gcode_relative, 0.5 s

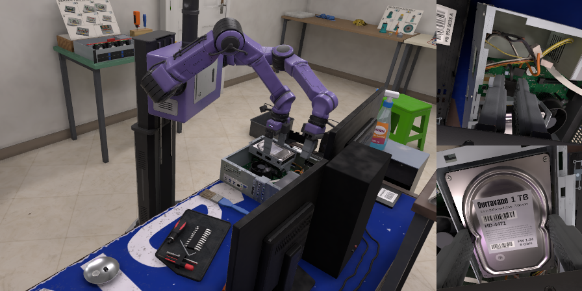R 444 5 859, -1 0 -100, 30 95 0, 89. L 572 -1 864, -10 -28 -95, -24 -92 30, 13. Base. Camera 706 -1216 1532, -33 81 -49, 91 42 7

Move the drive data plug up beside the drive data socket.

T1 G91 G1 X0.1 Y0.2 Z-7.2 A0.0 B0.0 C0.0 S94.0
T2 G91 G1 X0.0 Y0.0 Z0.0 A0.0 B0.0 C0.0 S9.8
